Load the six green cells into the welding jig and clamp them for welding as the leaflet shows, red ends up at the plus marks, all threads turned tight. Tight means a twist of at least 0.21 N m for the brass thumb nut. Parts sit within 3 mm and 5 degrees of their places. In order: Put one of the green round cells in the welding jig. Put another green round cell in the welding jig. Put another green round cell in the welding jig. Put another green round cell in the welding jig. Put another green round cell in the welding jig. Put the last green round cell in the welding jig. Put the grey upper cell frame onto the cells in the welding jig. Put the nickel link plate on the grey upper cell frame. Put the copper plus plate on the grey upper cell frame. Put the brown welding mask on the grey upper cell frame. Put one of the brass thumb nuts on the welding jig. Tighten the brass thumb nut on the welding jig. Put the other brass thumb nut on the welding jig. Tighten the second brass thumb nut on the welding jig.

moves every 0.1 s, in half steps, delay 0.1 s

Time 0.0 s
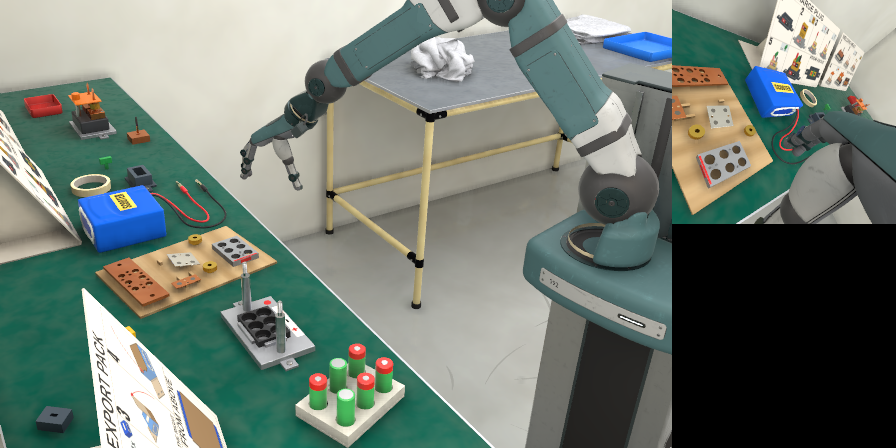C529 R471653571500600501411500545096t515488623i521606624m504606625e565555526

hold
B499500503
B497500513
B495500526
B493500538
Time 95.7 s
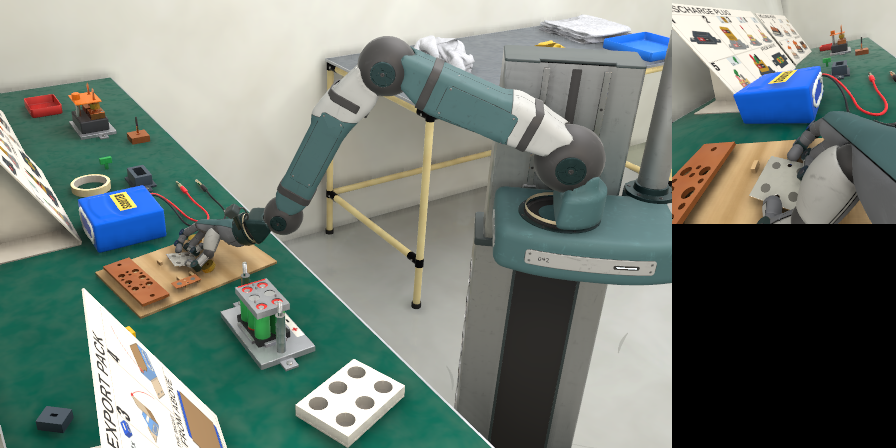C529 R425694560430559459449500586029t517517607i516577607m506544569e523590548

R500484500i501492498m500500497
R500478500m500500497
R500474500t501507498m500500497
R500472500
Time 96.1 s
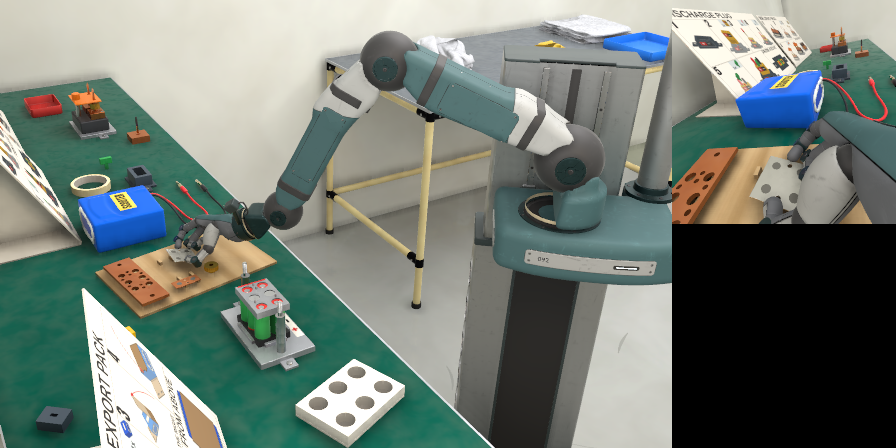C529 R425690560431559459449500586029t516517607i516577608m506544565e524588548

R500478500
R500488500m500501499
hold
hold
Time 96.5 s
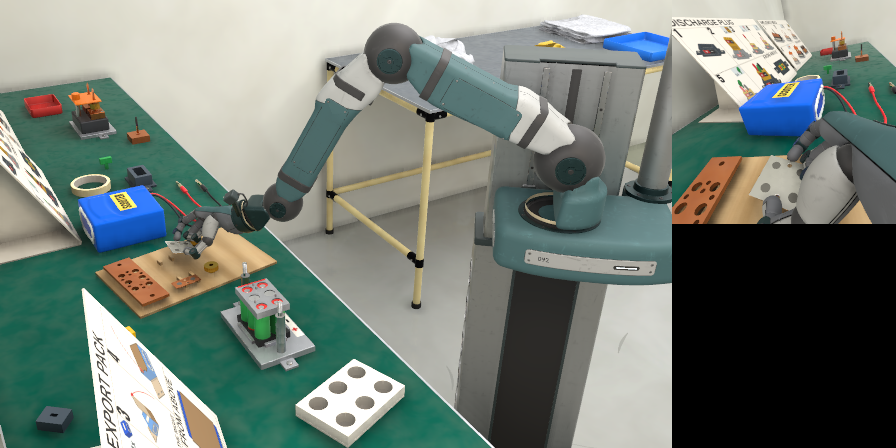C529 R425686560431559459449500586029t517517607i516577608m506544563e525585548

R501482497
R502462490
R506452461501494497500
R512454428503488496500
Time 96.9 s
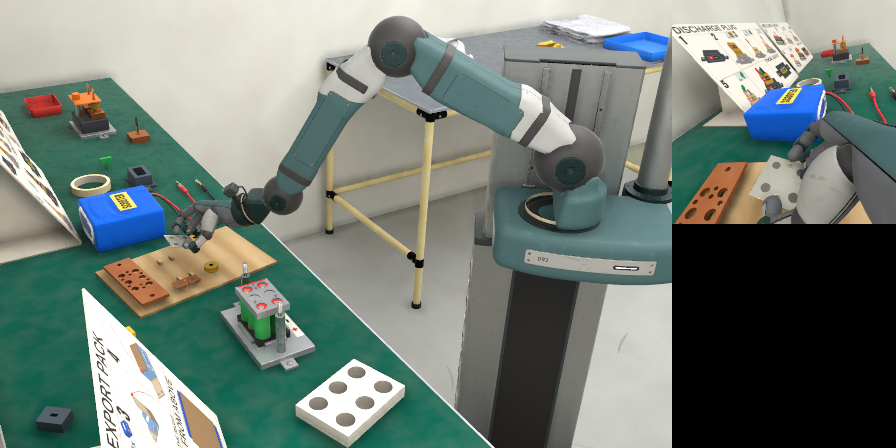C529 R425681558431559458448500586029t517517607i516577608m506545563e527582547

R515456411504484495500
R515460404503482494500
R515462400503480494500
R515464400504480495500
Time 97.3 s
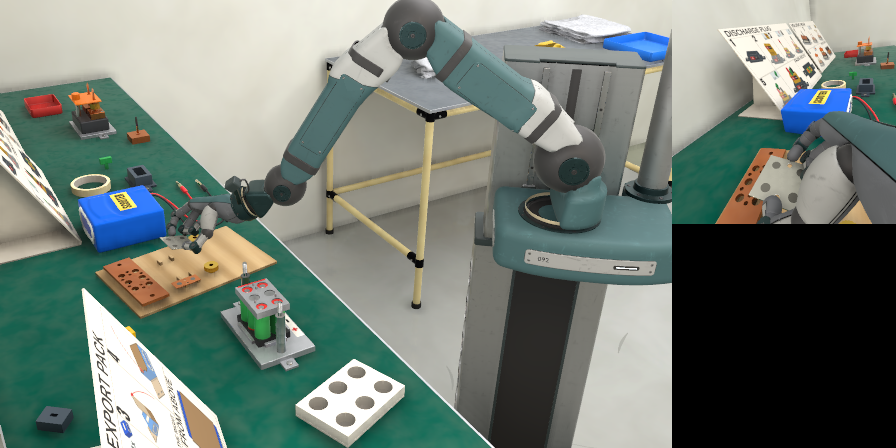C529 R429672539439563452438500579029t517517607i516577608m506545563e532572539

R514464400504480495500
R514464398503480494500
R514462398503480494500
R514464402503482496500
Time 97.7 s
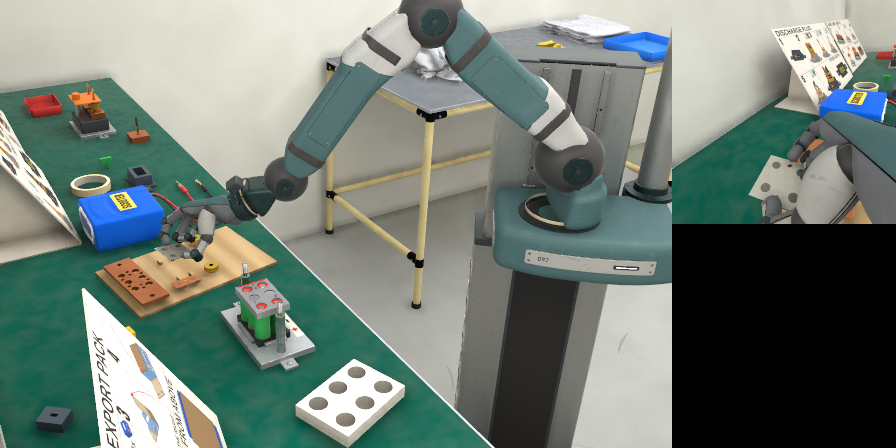C529 R432664518449567445427501569029t517517607i516577608m506545563e537565531

R512470419503484496500
R510480441503488496500
R506488468
R502496487500498500500
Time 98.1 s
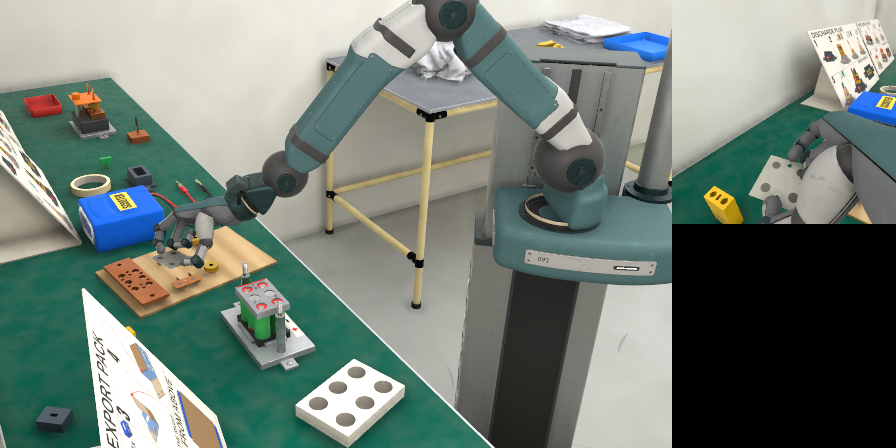C529 R435659503456569442421501561029t517517607i516577608m506545563e542561525

hold
R499500498
B500500501
R500500500 B497500507
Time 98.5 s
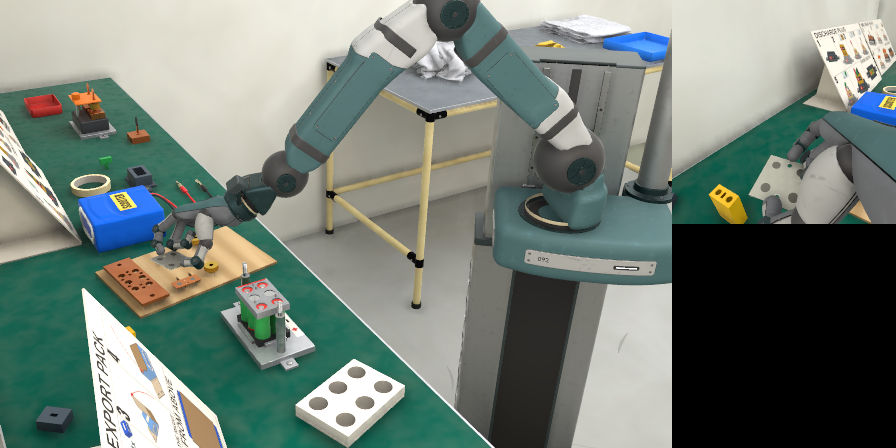C529 R435659502457569442420501561029t517517607i516577608m506545563e542561524

B491500518
B485500530
R501498502 B479499541
B474499552
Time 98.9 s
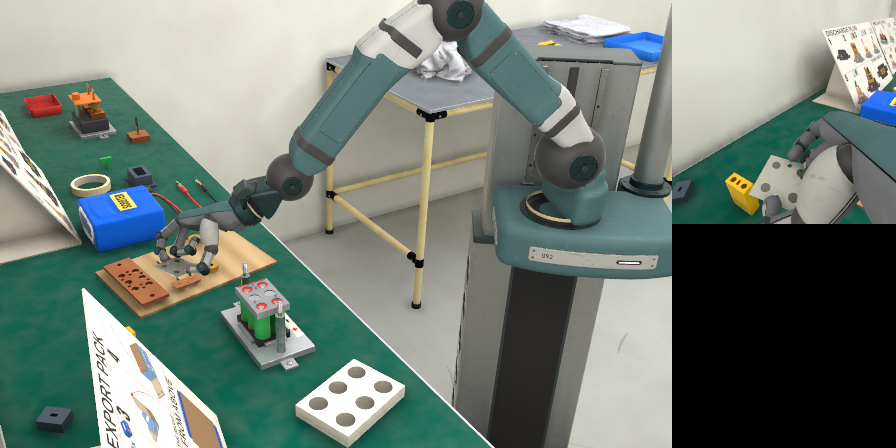C529 R439659496461569439417501555029t517517607i516577608m506545563e544561525

R502500499 B469498559
B466498566
B464498571
B462497575
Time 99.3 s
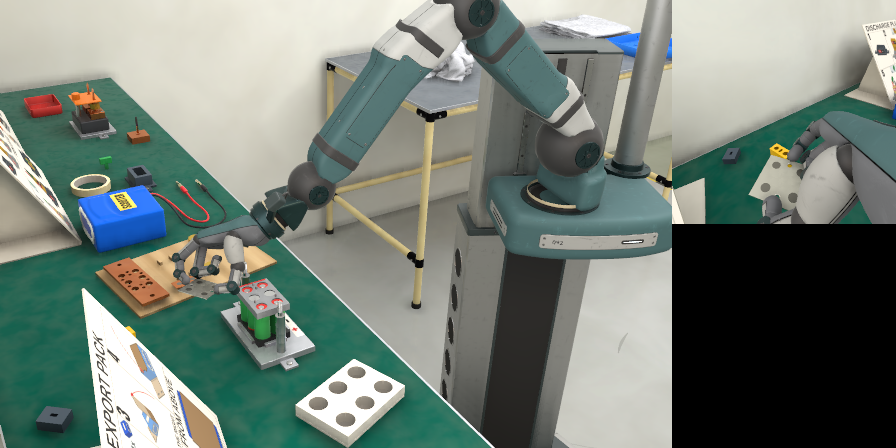C529 R453659479473569433408501538029t517517607i516577608m506545563e550561528

B461497576
R500498500 B462497574
R499500498500500500500 B464498570
R501500497 B467498565
